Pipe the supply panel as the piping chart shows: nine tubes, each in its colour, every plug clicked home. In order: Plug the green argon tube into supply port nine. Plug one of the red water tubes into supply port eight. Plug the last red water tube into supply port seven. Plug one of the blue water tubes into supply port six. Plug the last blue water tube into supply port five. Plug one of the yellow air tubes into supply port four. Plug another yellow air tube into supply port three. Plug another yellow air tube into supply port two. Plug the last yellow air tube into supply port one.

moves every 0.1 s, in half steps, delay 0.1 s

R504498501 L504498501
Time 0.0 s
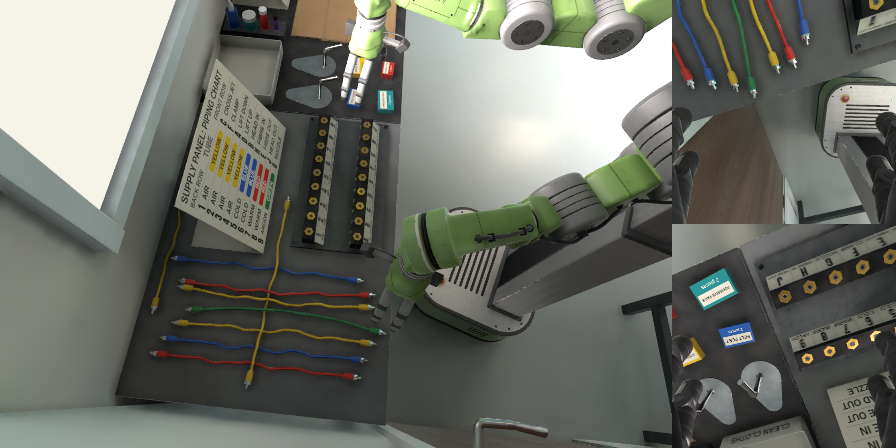C567 R520690427500600500457500409126t518426647i518574647m482574647r482426647e596643422 L533690297500600500542500591126t518574647i518426647m482426647r482574647e601655323

R504504501 L504504501
R504518501e498518500 L502518500e498520500
R502536500e498536500 L502534500e498538500
R502548500e498548500 L501546502e498548500
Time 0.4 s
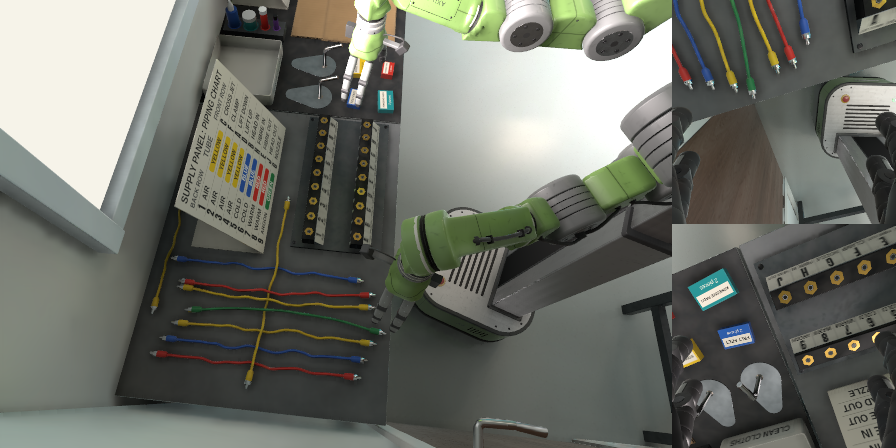C567 R520693427500600500458500409126t518426647i518574647m482574647r482426647e596644422 L533693297500600500542500591126t518574647i518426647m482426647r482574647e601656323

R502548500e498548500 L501548502e500548500
R504540501e500544500 L502540500e500542500
R504526501e498530501 L504524501e498530500
L504508501
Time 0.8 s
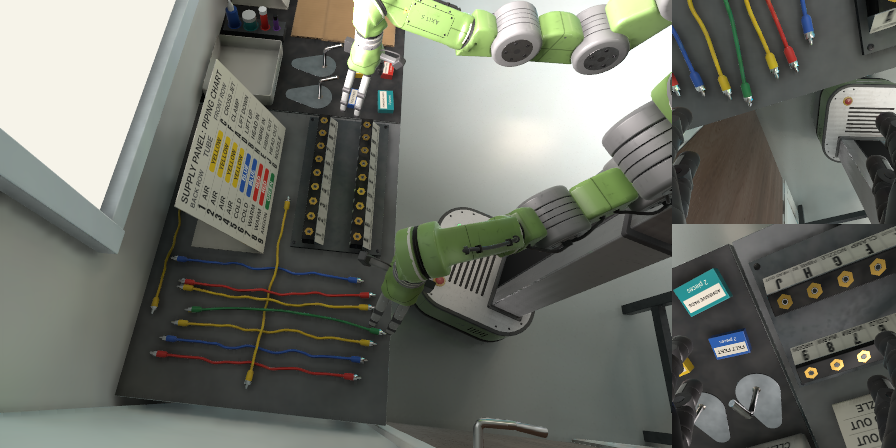C567 R520702427500600500458500409126t518426647i518574647m482574647r482426647e596654422 L533702297500600500542500591126t518574647i518426647m482426647r482574647e601666323

hold
hold
hold
hold
R498500508506492501500t500504500i500496500m500496500r500504500 L475502502492508498500t500495500i500505500m500505500r500495500
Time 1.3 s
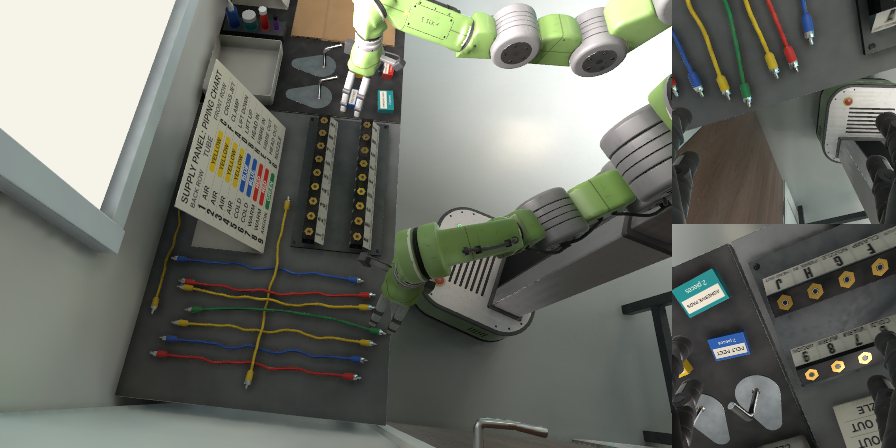C567 R520703427500600500458500409126t518426647i518574647m482574647r482426647e596656422 L533703297500600500542500591126t518574647i518426647m482426647r482574647e601668323

R495502513510482500500t500510500i500490500m500490500r500510500 L446506504483518494500t500490500i500510500m500510500r500490500
R491504514514476501500t500512500i500489500m500489500r500511500 L424504507478526491500t500488500i500512500m500512500r500488500
R488504516516474502500t500510500i500489500m500489500r500511500 L419500512475528492500t500490500i500511500m500511500r500489500
R490502518518472502500t500507500i500489500m500489500r500511500 L421492521475530494500t500493500i500511500m500511500r500489500
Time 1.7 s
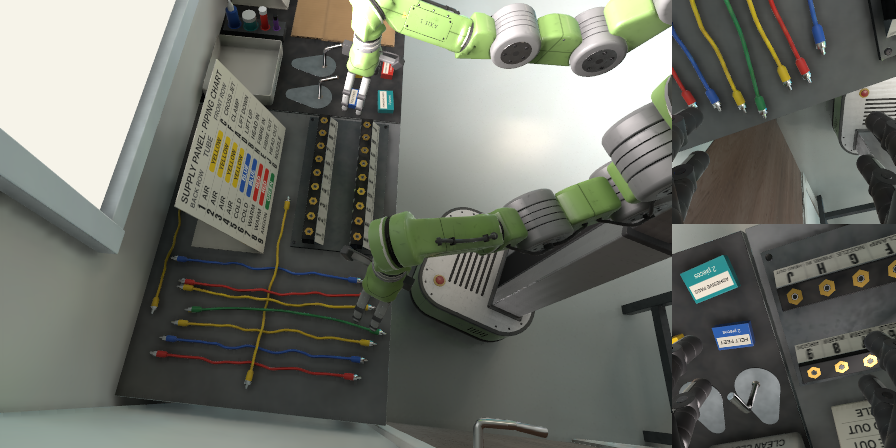C567 R519704429499600506467506406113t518435647i518565647m482565647r482435647e595655421 L524704297504599490552506585113t518565647i518435647m482435647r482565647e591667322

R491500521516472500500t500505500i500489500m500489500r500511500 L428486526474532496500t500495500i500511500m500511500r500489500
R493500521516472500500t500505500i500489500m500489500r500511500 L440484527472532498500t500495500i500511500m500511500r500489500
R493498521518472500500t500506500i500489500m500489500r500511500 L452486528474532498500t500494500i500511500m500511500r500489500
R493500521519470498500t500507500i500489500m500489500r500511500e499504496 L463490526474532498500t500493500i500511500m500511500r500489500e481498526
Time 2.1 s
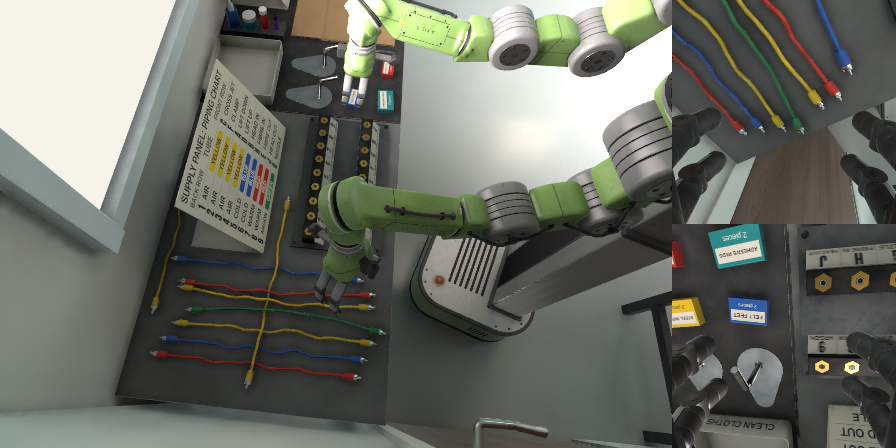C567 R516704433497598518487517402092t518444647i518552647m482552647r482448647e595655420 L508702301505596471570517569092t518556647i518449647m482449647r482551647e578665325

R491500521519470498500t500508500i500489500m500489500r500511500 L470492524473532500500t500492500i500511500m500511500r500489500e492502527
R489500522517470498500t500509500i500489500m500489500r500511500 L478494524473532500500t500491500i500512500m500512500r500488500
R488498524517472496500t500509500i500488500m500488500r500512500 L484494523475532500500t500491500i500512500m500512500r500488500
R488496526519470496500t500509500i500488500m500488500r500512500 L488494526475532500500t500491500i500512500m500512500r500488500
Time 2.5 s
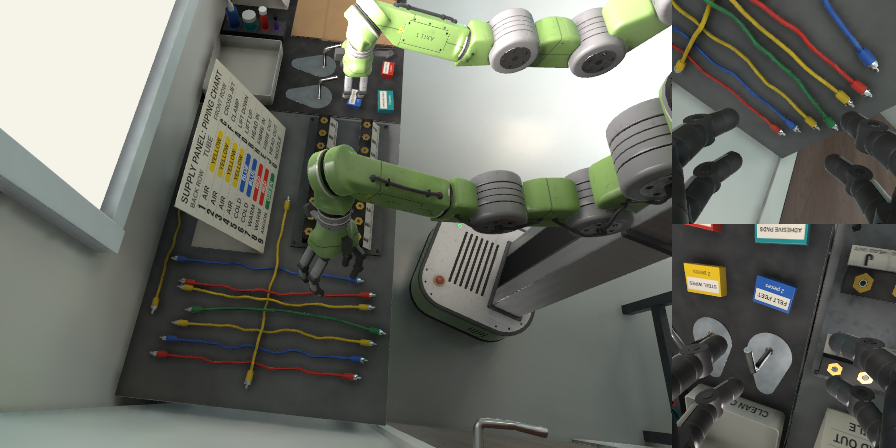C567 R513704438493595529509530405070t518453647i518539647m482539647r482461647e594655418 L500701305498588453584527547069t518547647i518461647m482461647r482538647e576666331

R488498524520470494500t500509500i500487500m500487500r500513500 L490492526475532500500t500491500i500512500m500512500r500488500
R488498524520470494500t500512500i500487500m500487500r500513500 L494492527475532502500t500488500i500512500m500512500r500488500
R486496525520470492500t500512499i500494499m500494499r500506499 L496492526477532503500t500488500i500506500m500506500r500494500
R487498528522470493500t500513499i500495499m500495499r500505499 L498494526477532503500t500487500i500505500m500505500r500495500
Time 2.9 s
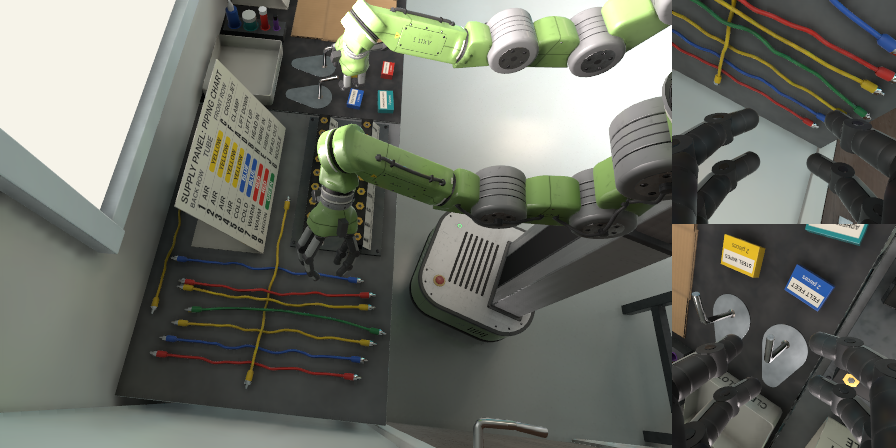C567 R510704443490591540530542414043t518465647i518524647m482524647r482476647e593655418 L497699310485579440592533521043t518535647i518476647m482476647r482524647e580669335

R488498526522470493500t500506499 L498492526477532503500t500496499i500503499m500503499r500497499
R488500526525470491500t500507497i500485495m500485495r500515495 L500494527477534503500t500491497i500517495m500517495r500483495
R487498528525472489500t500501500i500499500m500499500r500501500 L500494525477534503500t500497500i500501500m500501500r500499500
R487498528527472490500t500502501 L500494525477532503500t500497501
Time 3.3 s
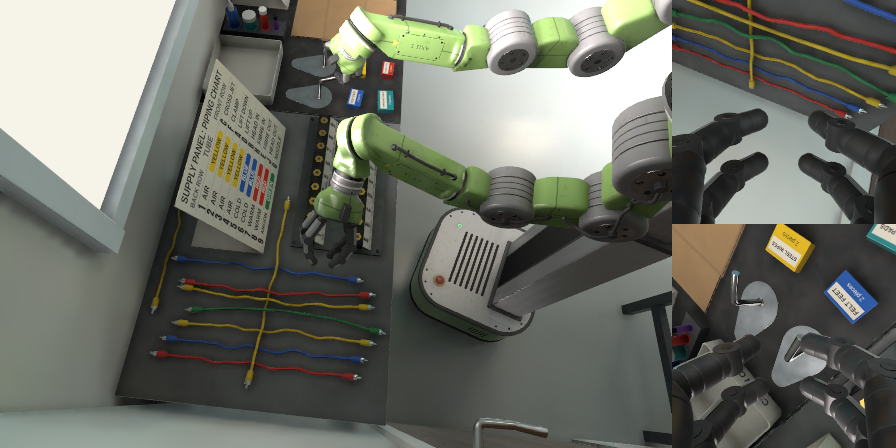C567 R506704449485584552550552431025t518477646i518518646m482518646r482482646e593656417 L496698316469568433593536493025t518524646i518483646m482483646r482517646e587674337

R488498526527472492500 L498494524477530503500t500501501i500496501m500496501r500504501
R490500526527472492500t500503501r500497501 L499496522478530505500t500498501i500497501m500497501r500503501
R488498526527472492500t500509497i500486495m500486495r500514495 L500496525480530506500t500498500
R488498524529472490500t500519491i500471486m500471486r500529486 L500496525480530506500
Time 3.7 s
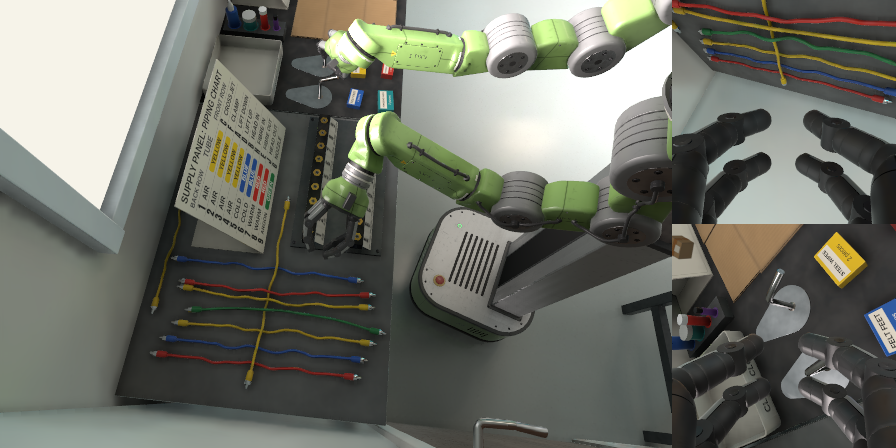C567 R503703455479574563566558453024t518479647i518519646m482519646r482481646e593657416 L494696320452556432588534467022t518521647i518483646m482483646r482517646e595678336

R487496522529472490500t500500501i500502501m500502501r500498501 L498498526481530504500r500501500
R485496521530474493500 L496498526481530504500
R482494523530474493500m500513505r500487505 L496498528480530506500
R482496523530474493500 L498500528480530506500
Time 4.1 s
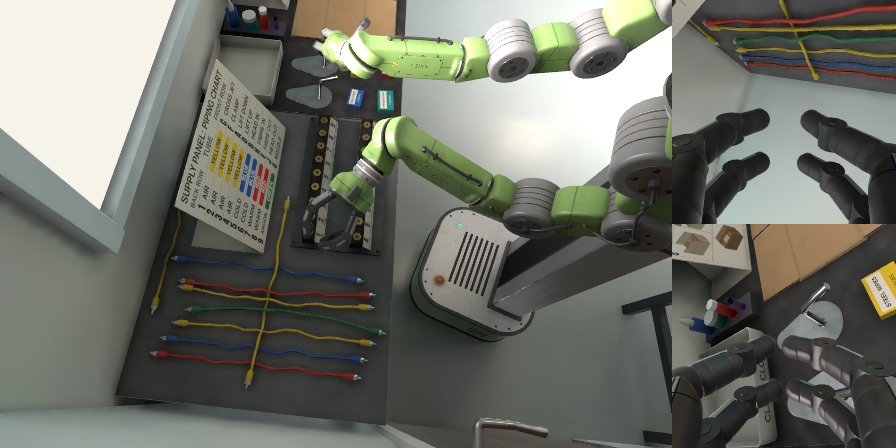C567 R499703460471562573577560480011t518485646i518511644m482512645r482488645e595660416 L493696326437545437577530444021t518519647i518482647m482482647r482519647e602682334

R480492522530474493500t500499500 L497500532480530506500
R479494520530474495500 L497498532480530506500
R479492520530474495500i500501500 L498500534478532507500
R477494517532474495500 L497500538478532507500
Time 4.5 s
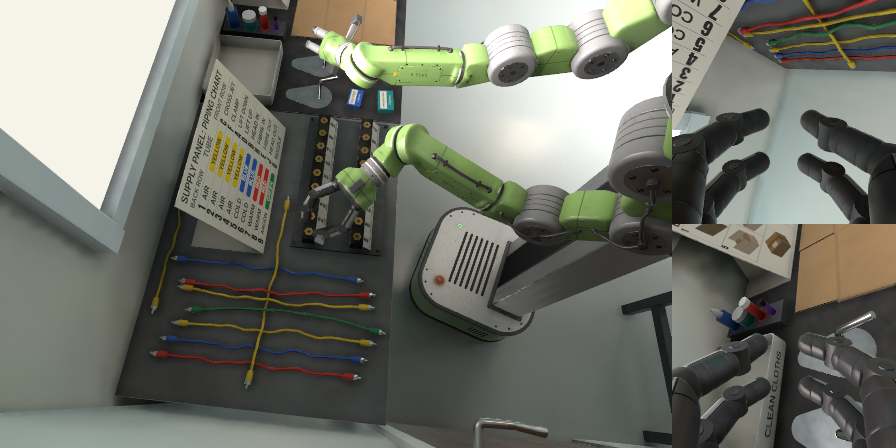C567 R494701464459547578582557508021t518481647i518518646m482519647r482481647e596664417 L491696333423534447562523425021t518519647i518482647m482482647r482519647e608684332

R477494517531474497500 L499502541480532508500
R476496517530474497500e508510510 L500502543480532508500
R476494517530472497500e507510512 L501504548478532507500
R474494514529470499500 L503502550478534507500
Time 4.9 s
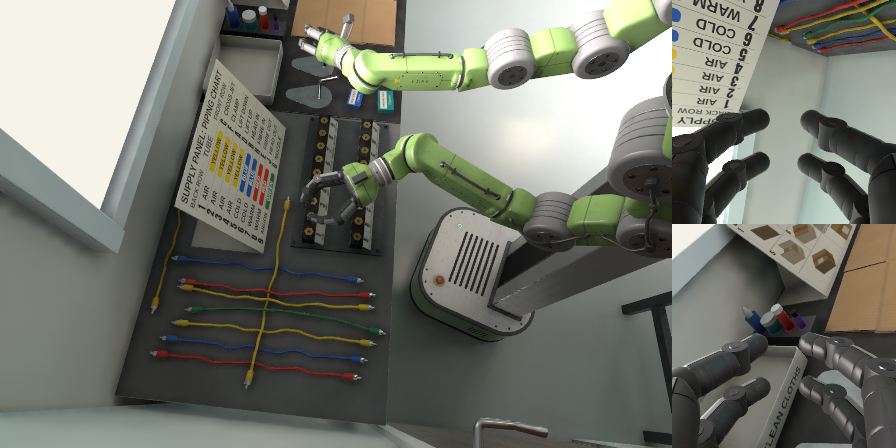C567 R488700468446532578580549535022t518481647i518519646m482519647r482481647e598667418 L490696341411523461542513410021t518519647i518482647m482482647r482519647e614686329

R476494513527470500500 L506504553480534508500
R477490511527472500500 L510502556480534508500
R477488511525472500500 L511504558480534508500
R478486507523470499500 L515504561479536510500
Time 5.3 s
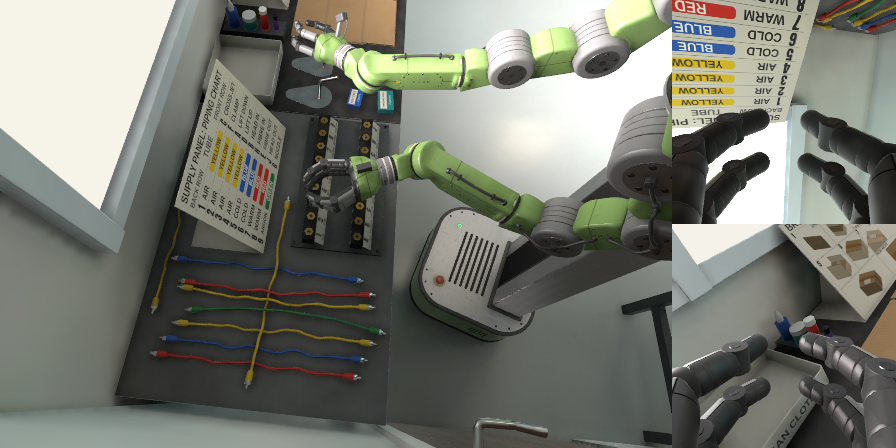C567 R482698470431517571571538559022t518481647i518519646m482519647r482481647e600671421 L490696353403514481519499402021t518519647i518482647m482482647r482519647e618688327

R480484506523470499500 L516502561479536510500
R483484504523470499500 L522504563480536508500
R483480502521472497500 L526504564482536508500
R486476499519472496500 L530504567484536508500
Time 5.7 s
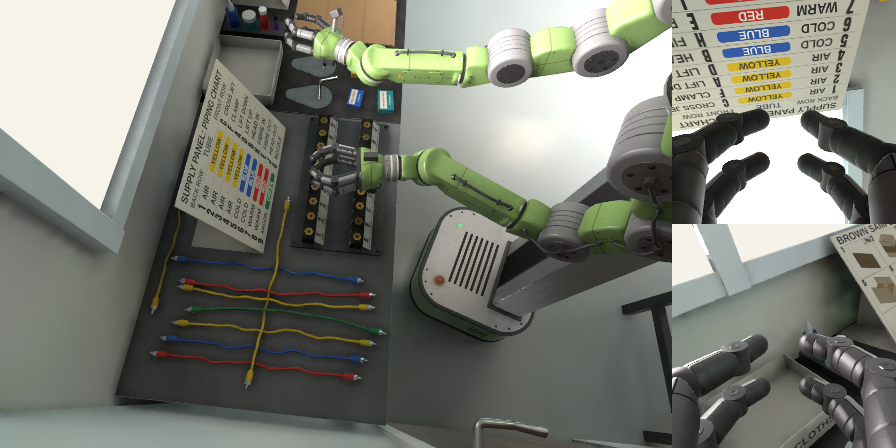C567 R476695471418508557557526578022t518481647i518519646m482519647r482481647e602674425 L493697367400508504495485401021t518519647i518482647m482482647r482519647e622688325

R488474497519472498500 L532504567484536508500
R493474494521472499500 L538504566486538509500
R497472493521472497500 L540504567486538509500
R504472493519472496500 L544504566487538511500
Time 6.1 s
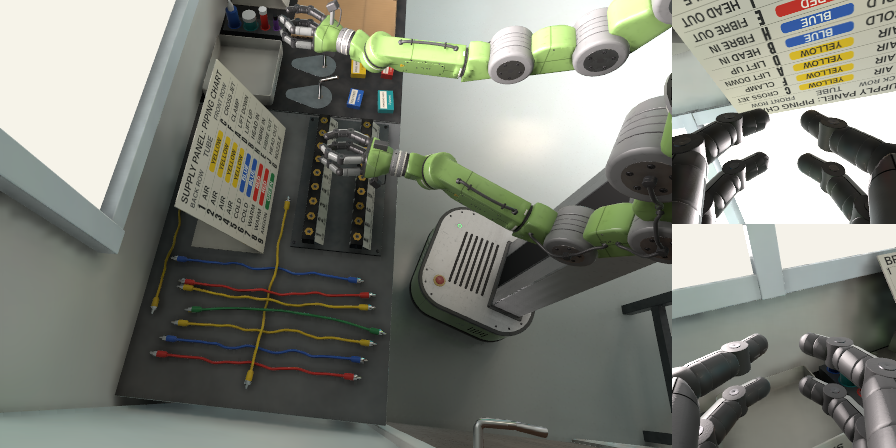C567 R473690470409502540540512591022t518481647i518519646m482519647r482481647e605675429 L500699382404504529471472408021t518519647i518482647m482482647r482519647e625689323

R509470490519472496500 L547504564487538511500
R515470487519472496500 L549504561489538510500
R522466485521472499500 L552504557489540510500
R533464483519472498500 L555504554491540510500
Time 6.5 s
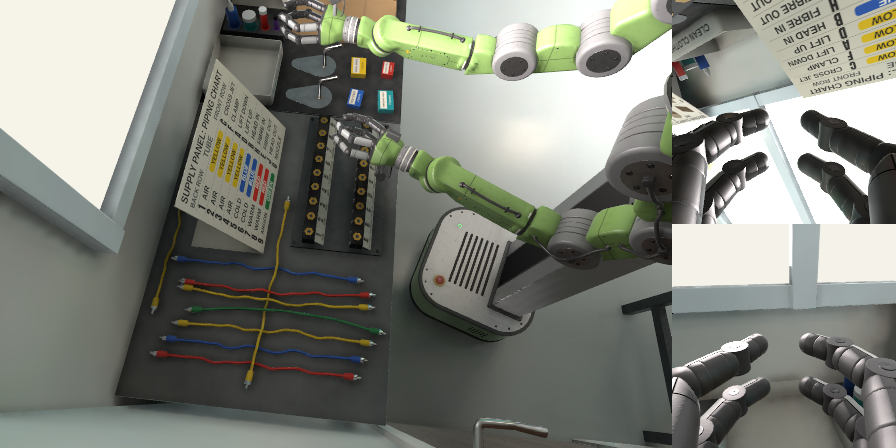C567 R473685467402501522522497598022t518481647i518519646m482519647r482481647e609676432 L509699396415501553451461422021t518519647i518482647m482482647r482519647e627689321

R539460480519472496500 L558502551491540510500
R546456478518474494500 L558500549493540511500
R553454475518474492500 L561500545493540511500
R558450470518476492500 L564500544493540511500
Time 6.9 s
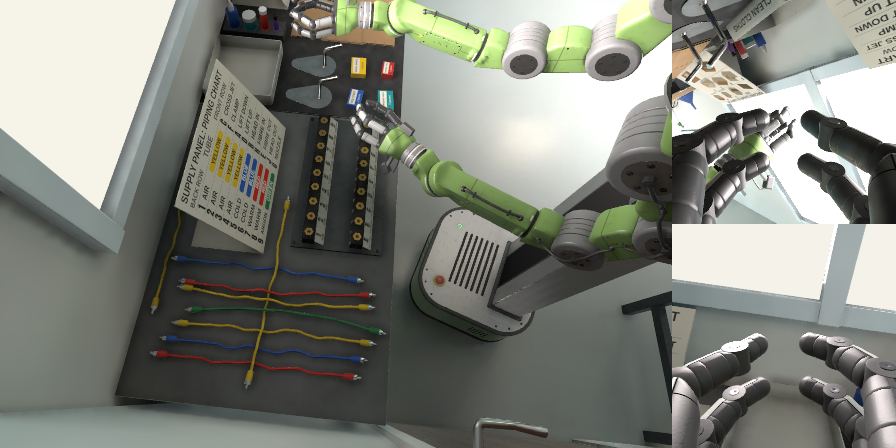C567 R481677463400502503502483599022t518481647i518519646m482519647r482481647e616676434 L522700408433500574434453441021t518519647i518482647m482482647r482519647e628689321

R561448469516476492500 L565500540493538513500
R555454474514480491500 L556500532495532511500
R546464480511486490500 L544498523496526509500
R525478489506492493500 L525498514497516505500
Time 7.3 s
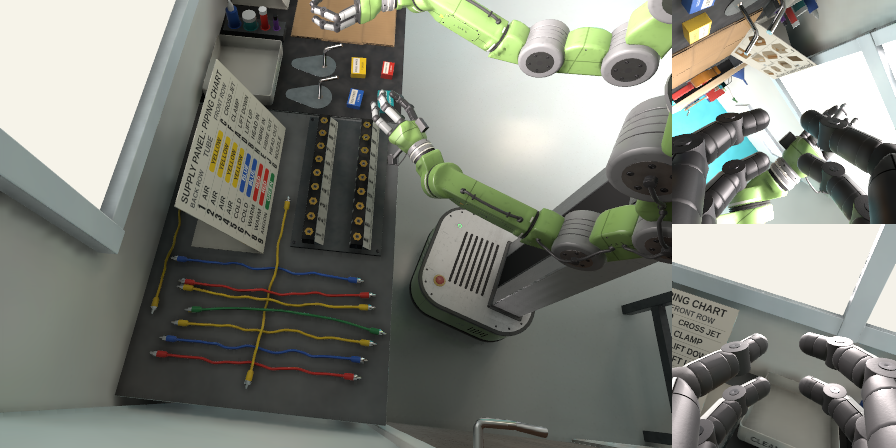C567 R493668457401509488486471595022t518481647i518519646m482519647r482481647e624674433 L535701417454499589426445461021t518519647i518482647m482482647r482519647e628689321

R509490496
hold
hold
hold
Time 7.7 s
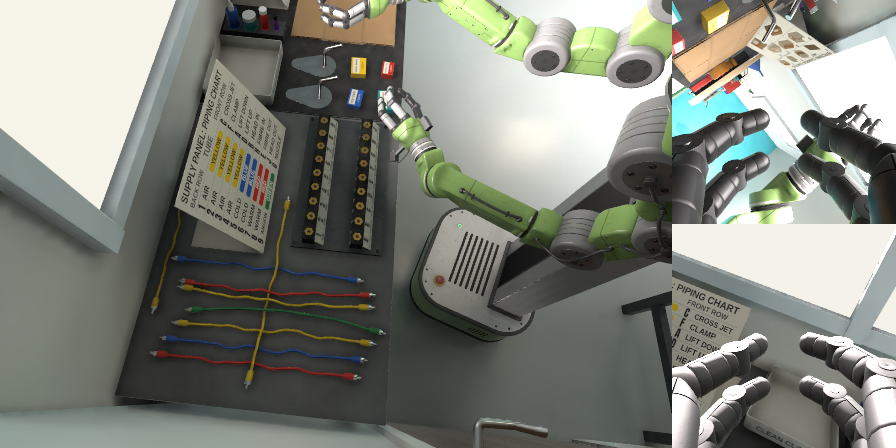C567 R496666456402513485481470593022t518481647i518519646m482519647r482481647e626673433 L538701419461499592425443467021t518519647i518482647m482482647r482519647e628689321

hold
R503496497 L503496497
R503494497
L502498499
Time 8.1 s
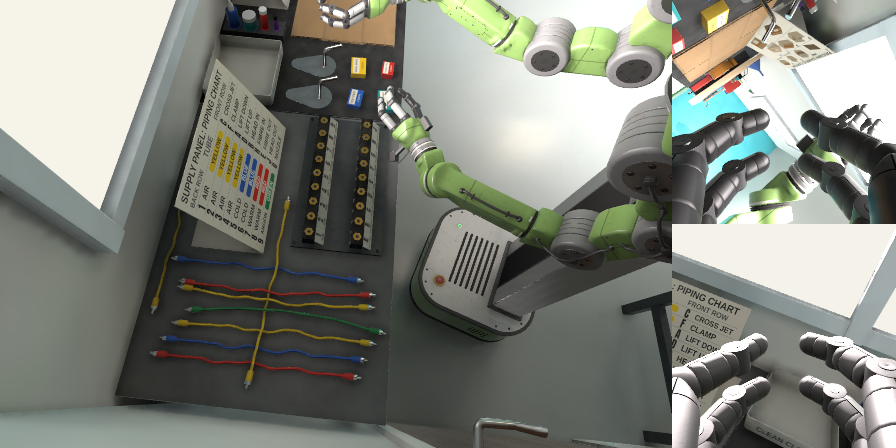C567 R496666455402513485481470593022t518481647i518519646m482519647r482481647e626673433 L538700419461499592425443467021t518519647i518482647m482482647r482519647e628689321

hold
hold
R502498499 B501500501
B504500507
R502498499 B509501516
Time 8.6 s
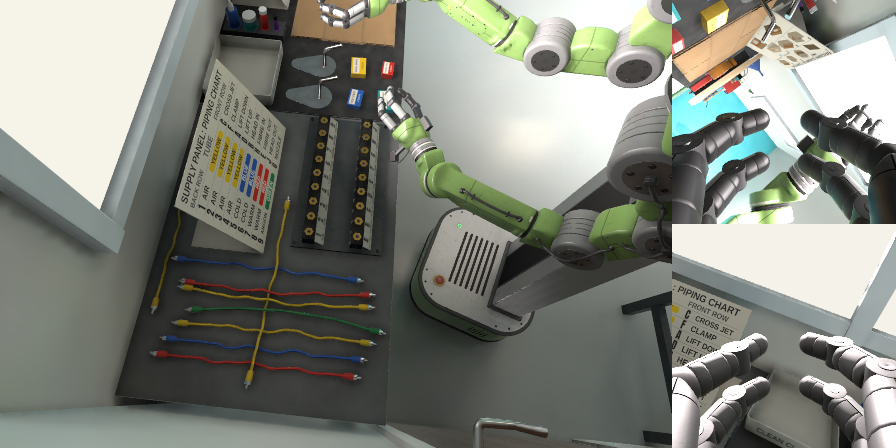C567 R496665455402513484481470593022t518481647i518519646m482519647r482481647e626672433 L538700418460499592425443467021t518519647i518482647m482482647r482519647e628689321

B515502527
B520503536
B525503545
L498500499 B530504553
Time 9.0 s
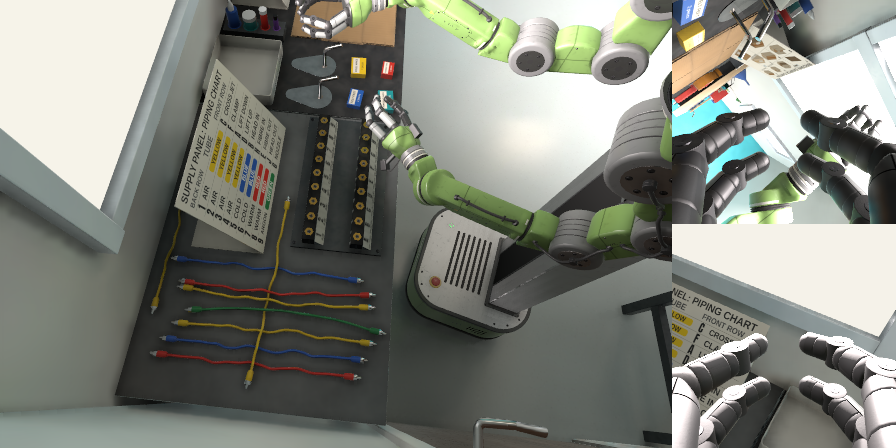C567 R483665443404513476473470591022t518481647i518519646m482519647r482481647e616672432 L528700410453499588428442461021t518519647i518482647m482482647r482519647e626689321

B534505561
B537505568
B540506573
B543507578
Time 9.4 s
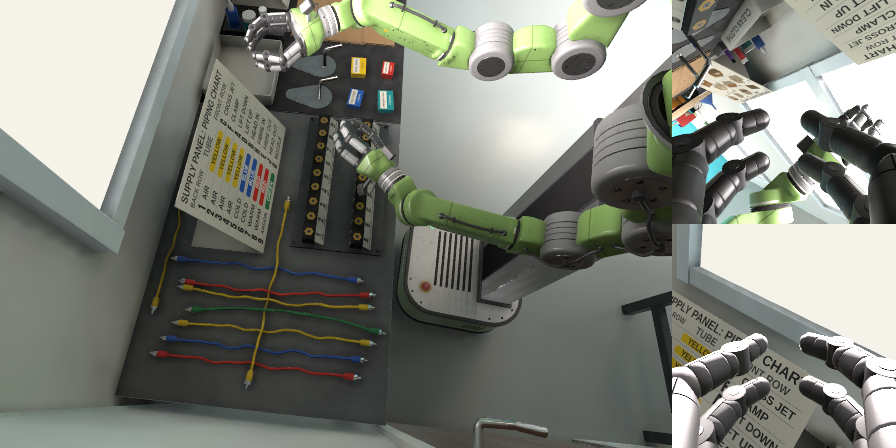C567 R457665414410513459457470585022t518481647i518519646m482519647r482481647e592672428 L507700390437499578436443449021t518519647i518482647m482482647r482519647e620689320

B545507581
B545507584
B546508584
B546508584
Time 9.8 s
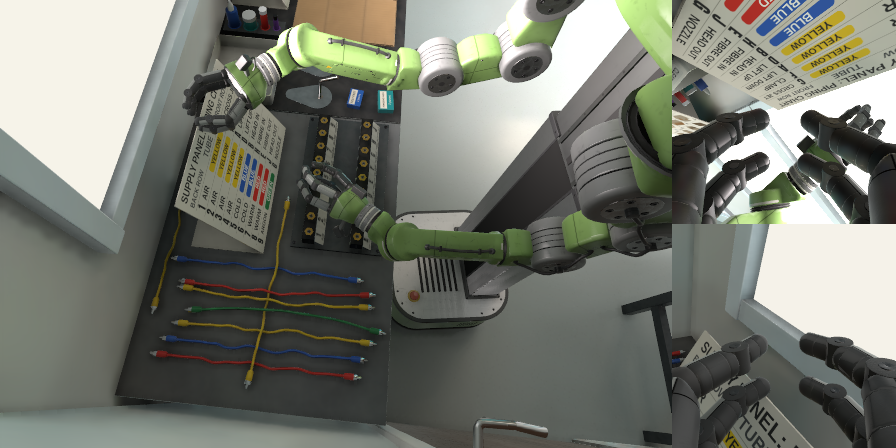C567 R432665371422513439438470572022t518481647i518519646m482519647r482481647e560672416 L486700359421500561450443435021t518519647i518482647m482482647r482519647e613689318

B546507583
B544507580
B542507576
B539506570
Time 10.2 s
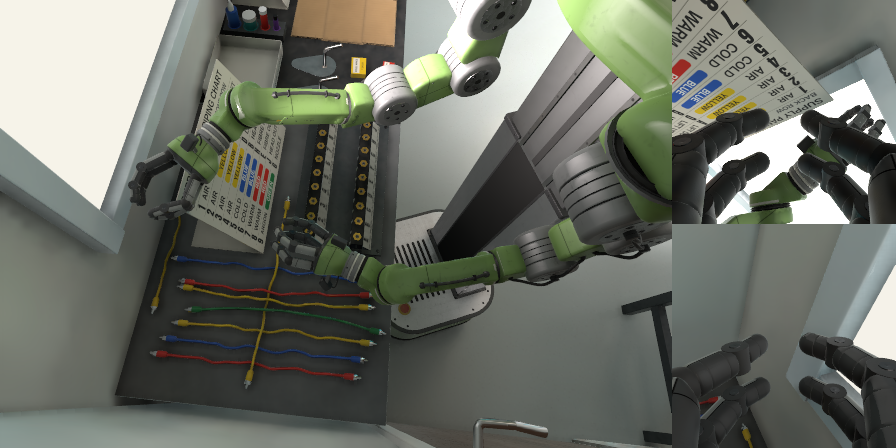C567 R418665322439513422423470556022t518481647i518519646m482519647r482481647e532672396 L474700324409500541467443425021t518519647i518482647m482482647r482519647e607689314

B535505565
B531504558
B527504549
B523503540
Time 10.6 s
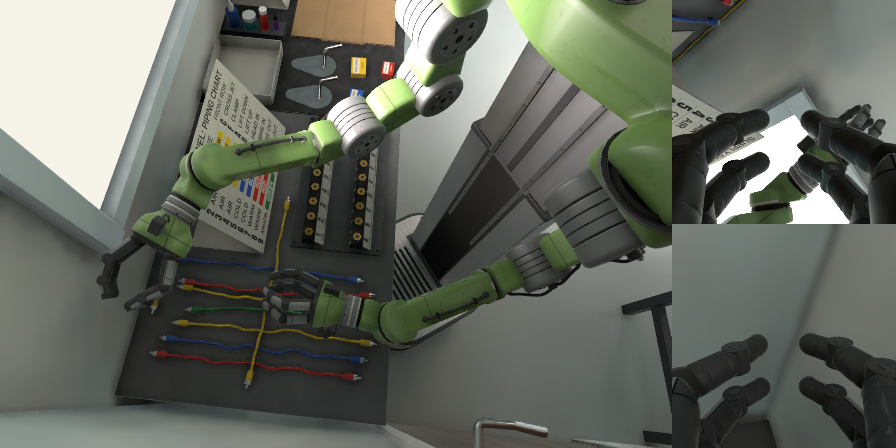C567 R416665283454513412414470541022t518481647i518519646m482519647r482481647e514672376 L471700295403499523481443420021t518519647i518482647m482482647r482519647e603689309

B518502531
B512501522
B506501512
hold
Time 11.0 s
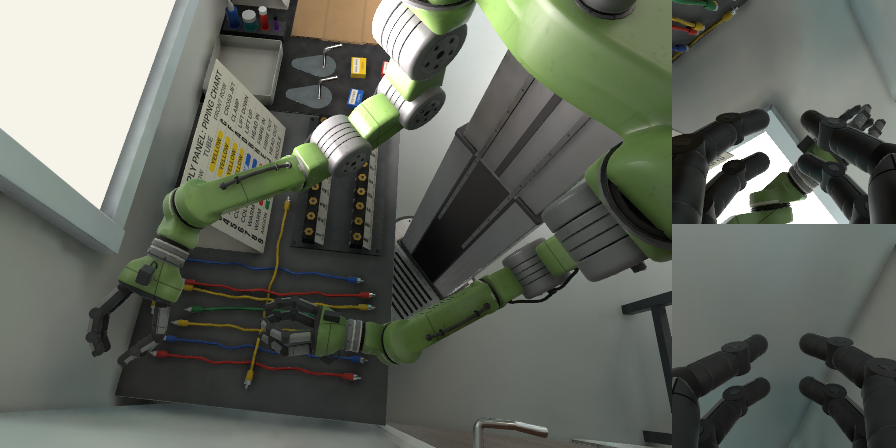C567 R417665265461513409411470533022t518481647i518519646m482519647r482481647e506672365 L471701282401499515488443419021t518519647i518482647m482482647r482519647e601689307

hold
hold
hold
hold
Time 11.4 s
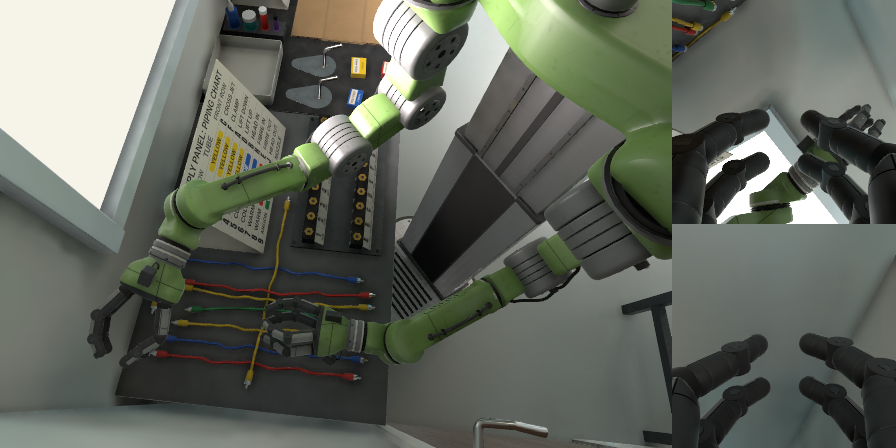C567 R418665265462513409411470533022t518481647i518519646m482519647r482481647e505672364 L471700282401499515488442419021t518519647i518482647m482482647r482519647e601689307

hold
hold
hold
R501512502504498501500 L504506507489504497500
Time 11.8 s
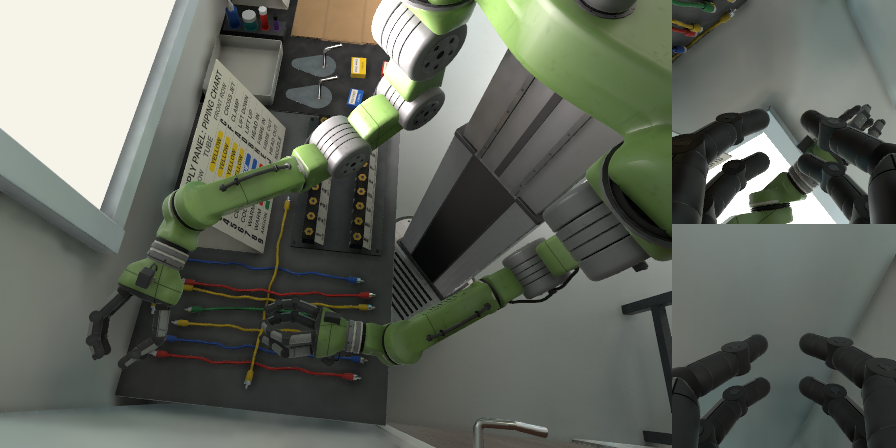C567 R418665265462513409411470533022t518481647i518519646m482519647r482481647e505672364 L471700282401499515488443419021t518519647i518482647m482482647r482519647e601689307

R497528499509496501500 L504514511478510492500
R495540497513494502500 L504522511471514489500
R495542497515494501500 L505526509468516487500
R496546499517494501500 L509530508466516486500
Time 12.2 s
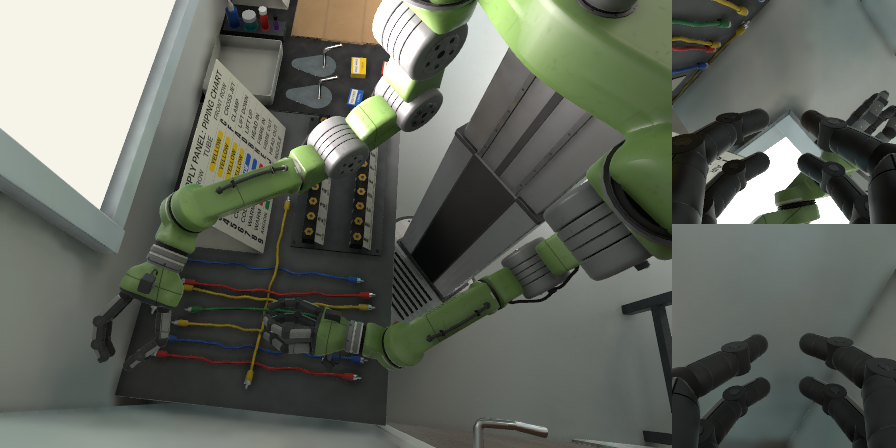C567 R417672265464519409410467528022t518481647i518519646m482519647r482481647e504672363 L471704284403508522479431430021t518519647i518482647m482482647r482519647e600689306

R497544499515494501500 L511532509467516484500
R497544499515492501500 L513534506467516484500
R497544499515492501500 L515536506467516484500
R497544497517492501500 L514534504467516484500
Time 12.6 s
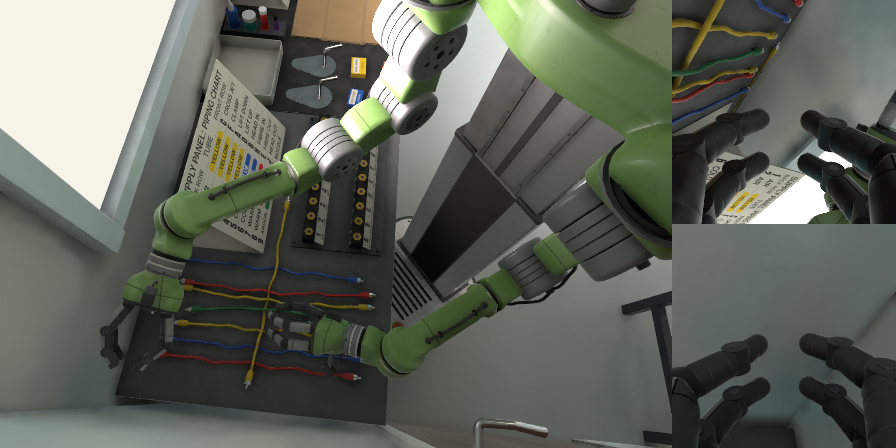C567 R416682264469529409409463520022t518481647i518519646m482519647r482481647e501672362 L474712285407525529464420452021t518519647i518482647m482482647r482519647e598688306

R497548497517492501500 L512532504466516482500
R497546497518492503500 L512530504467518484500
R497548497518492503500 L511528507467518484500
R497548497518492503500 L511526507466518486500
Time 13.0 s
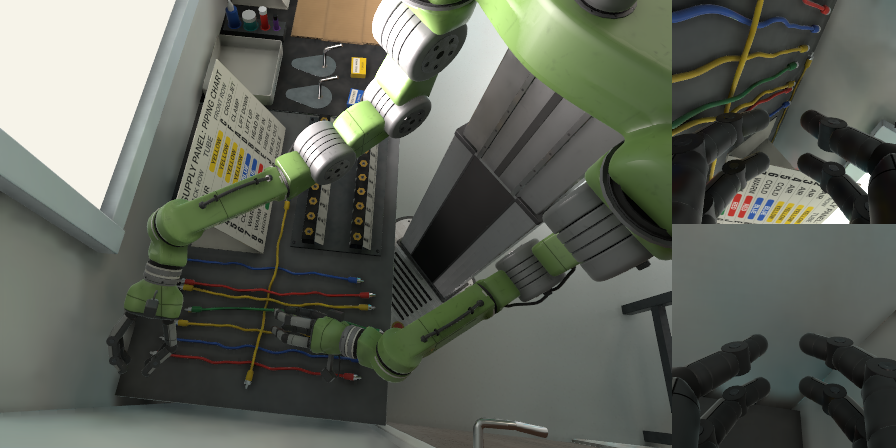C567 R415692263474539412409460509022t518481647i518519646m482519647r482481647e497671360 L476719286415543532450417477021t518519647i518482647m482482647r482519647e596687305

R499548496518490503500 L510520505466518486500
R499548496520490504500 L510518505466518488500
R499548498520490504500 L508518506466520488500
R501546502520490504500 L509518503466520488500
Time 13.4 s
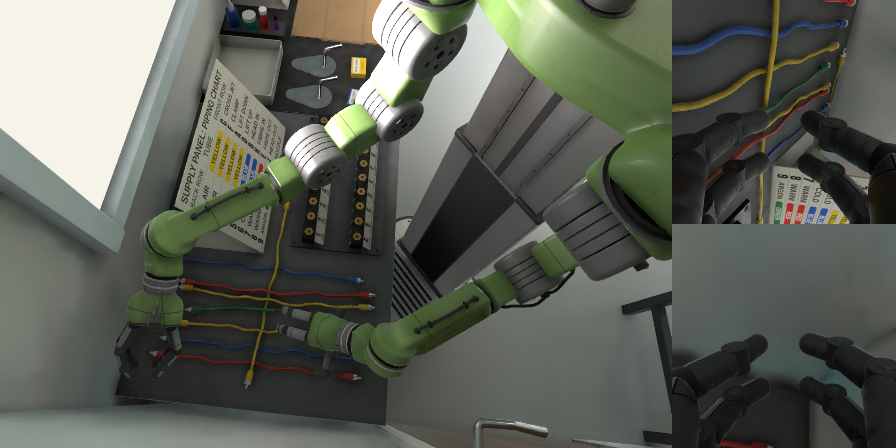C567 R414703262479550416409458498022t518481647i518519646m482519647r482481647e493670357 L478725287424558530441420504021t518519647i518482647m482482647r482519647e595686304

R501546504520488502500 L511516503469520489500
R504544505520488504500 L515514501469520489500
R504544507520486504500 L515512499467522490500
R507542508521486506500 L516510499467524490500
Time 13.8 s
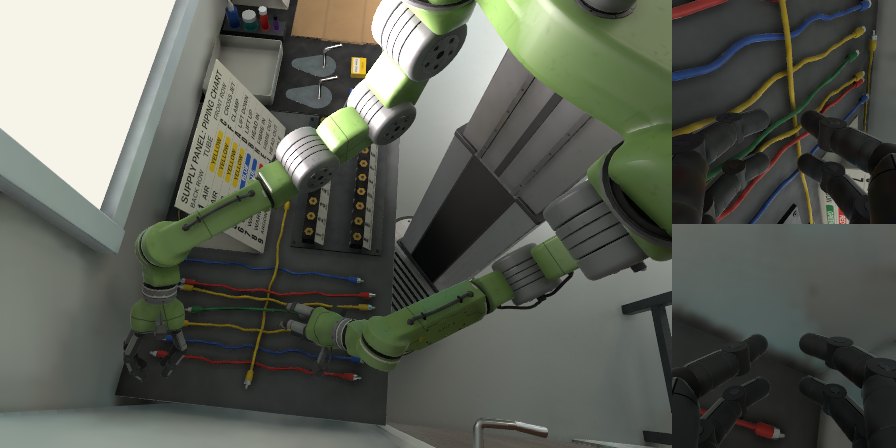C567 R415714263484561423411457484022t518481647i518519646m482519647r482481647e489668354 L481729287433570525437429531021t518519647i518482647m482482647r482519647e594685302

R508538510523486505500 L516506497469524489500
R511536509523484505500 L518504498472524491500
R512532511523482507500 L520502497472526491500
R515530512523480507500 L521500499472528491500
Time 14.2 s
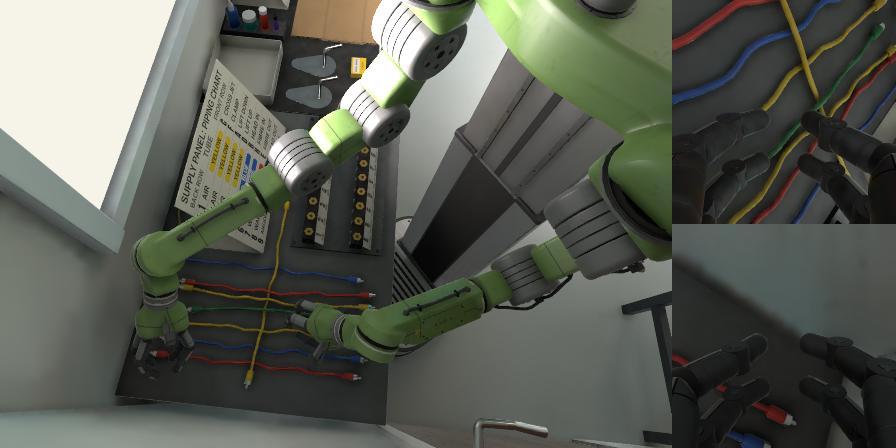C567 R416723265490572432416457467022t518481647i518519646m482519647r482481647e486666351 L485730286443579520440443557021t518519647i518482647m482482647r482519647e592685302

R515524512524478509500 L521496499472528492500
R517522513524476509500 L523498501474528492500
R518518515524476509500 L527498499475530489500
R517514520522474509500 L530498501479532488500
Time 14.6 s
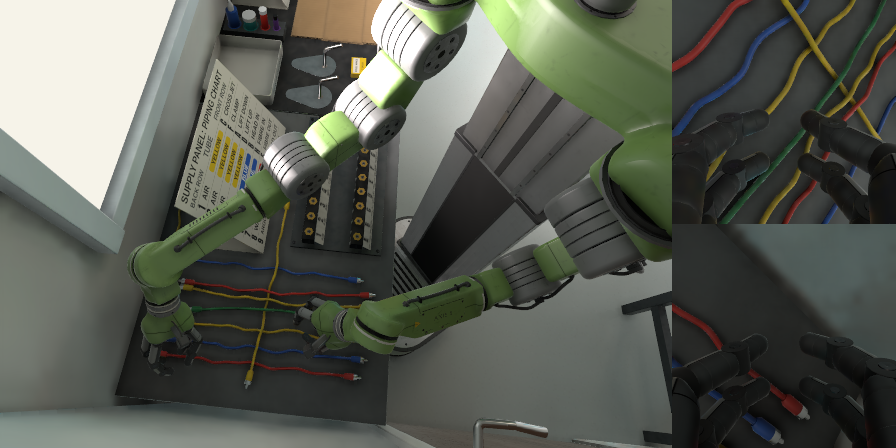C567 R419728268496583444426460446022t518481647i518519646m482519647r482481647e484664348 L489731286451586514452460578021t518519647i518482647m482482647r482519647e593684302

R518510523523470511500 L532496502478532486500
R517502526522468509500 L535498503480532485500
R516500528522468509500 L537496504482532485500
R515498531522468508500 L541496503484532484500
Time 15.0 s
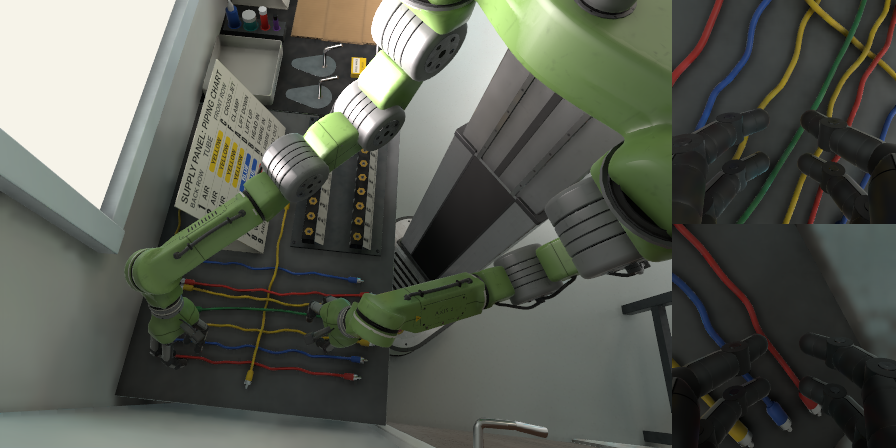C567 R422730273500590457442465426022t518481647i518519646m482519647r482481647e484662346 L496730286463592511469476592021t518519647i518482647m482482647r482519647e593682302

R513500533523468507500 L543496502484532484500
R510496537523468505500 L547494501486532484500
R509496539523468505500 L549494502486532484500
R508492542522466503500 L549494502488532483500
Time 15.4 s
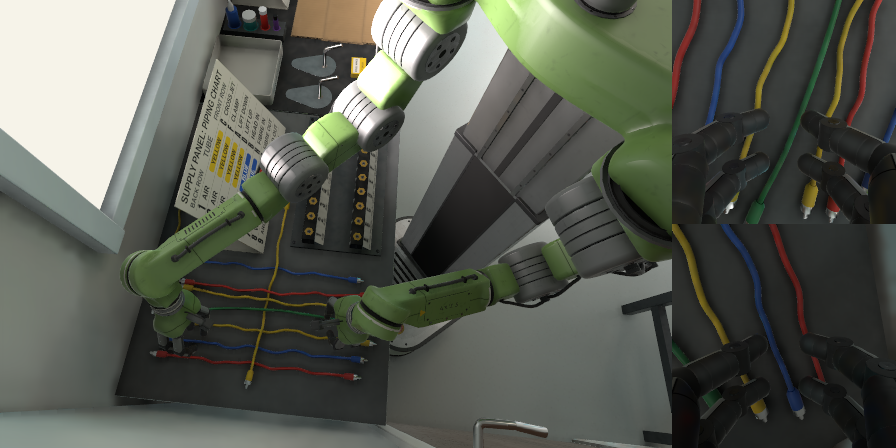C567 R425731281503596472463476410022t518481647i518519646m482519647r482481647e484659344 L506729286476597508489489599021t518519647i518482647m482482647r482519647e594681302

R510490543524466502500e496498495 L551494500489532485500e509498501
R510488547524468502500e499500496 L552492497490534484500
R510488549523470501500e499500498 L552494497490532484500
R506486542521474499500 L544494498491528486500
